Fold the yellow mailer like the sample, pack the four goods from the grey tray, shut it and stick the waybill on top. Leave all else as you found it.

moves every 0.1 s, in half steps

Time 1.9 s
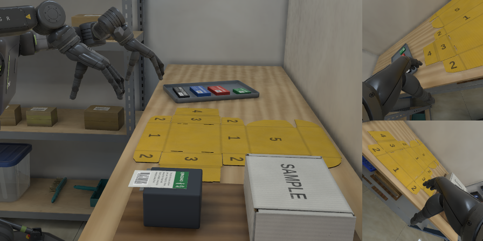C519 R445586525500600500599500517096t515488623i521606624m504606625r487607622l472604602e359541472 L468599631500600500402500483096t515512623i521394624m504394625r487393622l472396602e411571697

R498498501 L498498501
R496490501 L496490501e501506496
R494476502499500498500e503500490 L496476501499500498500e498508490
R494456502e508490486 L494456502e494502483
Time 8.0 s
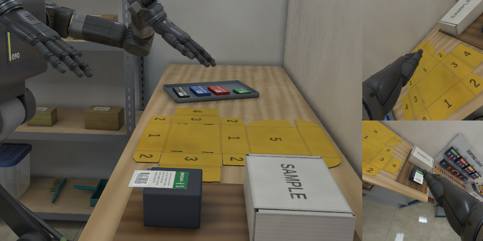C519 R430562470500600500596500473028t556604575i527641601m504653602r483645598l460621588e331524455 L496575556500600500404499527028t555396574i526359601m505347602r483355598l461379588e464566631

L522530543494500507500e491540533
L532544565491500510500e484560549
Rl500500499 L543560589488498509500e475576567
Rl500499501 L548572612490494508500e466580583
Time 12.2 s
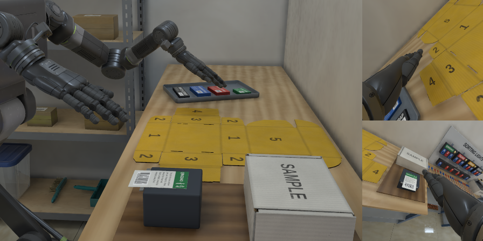C519 R453582449516598509594488467029t556604574i526641600m504654602r483645598l460623585e351570451 L512609628500600500401500516028t555396574i526359600m505347602r483355598l460377585e435597679

R588580525503494501500t499500500e597592537
R592576543501492504500t497501500e602582546
R592570560500488506500e607572553
R593564574498486507500t499501500e607562559
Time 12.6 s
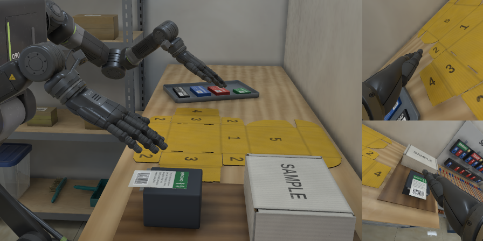C519 R470597456512599512596491472028t554604575i526641600m504654602r483645598l460623585e370586459 L512609628500600500401500516028t555396574i526359600m505347602r483355598l460377585e435597679

R593556585496484506500t501500500e605550566
R589544593494484507500e599538568
R581534600492482507500t499500500e594528570
R574526603492482507500t499500500e587520570 L498498501
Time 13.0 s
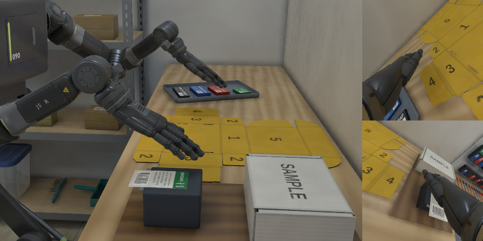C519 R487607473506599510598496483028t555604574i526641600m504654602r483645598l460623585e390594471 L512610628500600500401500516028t555396574i526359600m505347602r483355598l460377585e435597679

R567516601491482505500t501500500e579512569
R559510596491482503500e568506564
R549504587491484503500e558502560
R536502576491486503500e549498552
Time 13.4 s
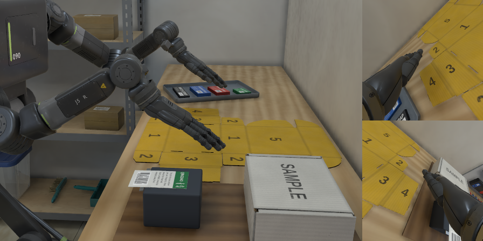C519 R498610491501600504600499495029t556604574i526641600m504654602r483645598l460623585e403595484 L512609629500600500401500516028t555396574i526359600m505347602r483355598l460377585e435597679

R528498564492488503500e539496543
R520498548494490500500e527498533
R514496531
R506496515
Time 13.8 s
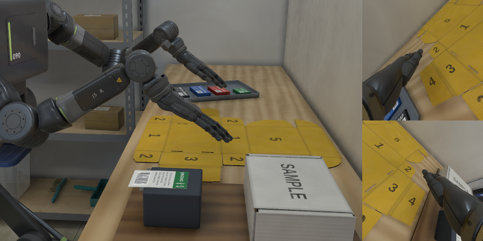C519 R503610501500600500600500501029t556604574i526641600m504654602r483645598l460623585e409595491 L512609629500600500401500516028t555396574i526359600m505347602r483355598l460377585e435597679

R500496506500498500500
hold
R497498499
hold
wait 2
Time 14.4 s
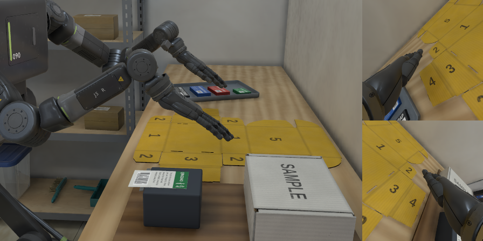C519 R503610502500600500600500502029t556604574i526641600m504654602r483645598l460623585e410595491 L512609629500600500401500516028t555396574i526359600m505347602r483355598l460377585e435597679

hold
R495496498
hold
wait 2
R508524499 L506524498
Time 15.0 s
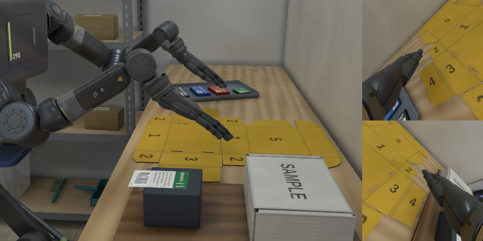C519 R503609502500600500600500502029t556604574i526641600m504654602r483645598l460623585e409595491 L512609629500600500401500516028t555396574i526358600m505347602r483355598l460377585e435597679

R516550498500502500500 L516548496501498502500
R521566499 L520566497i500499499
R518558498 L520558497
R510538498 L510538498
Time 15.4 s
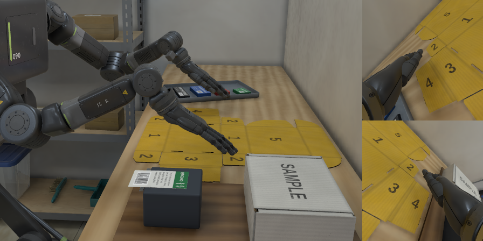C519 R507620502499600500600501501029t556604574i526641600m504654602r483645598l460623585e409597493 L516620628499600500401499515029t555396574i526358599m505347602r483355598l460377585e434600677

R502516499 Li500499498
L497500499
hold
Li500500499
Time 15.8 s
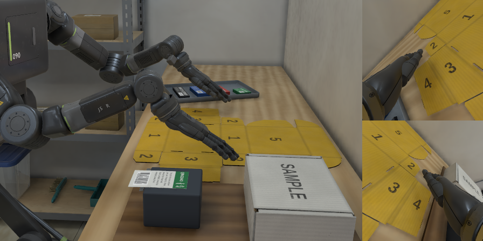C519 R507622502500600500600500501029t556604574i526641600m504654602r483645598l460623585e409597494 L516622628499600500401499515028t555396574i526359601m505347602r483355598l460377585e433600677

hold
Li500499499
Li501496495
hold
L497494499
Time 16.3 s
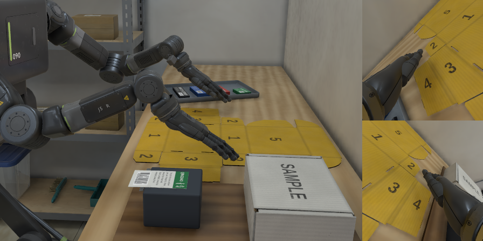C519 R507622502500600500600500501029t556604574i526641600m504654602r483645598l460623585e409597494 L516622628499600500401499515028t555396574i526360601m505347602r483355598l460377585e433600677

hold
hold
hold
R494520500 L491520499
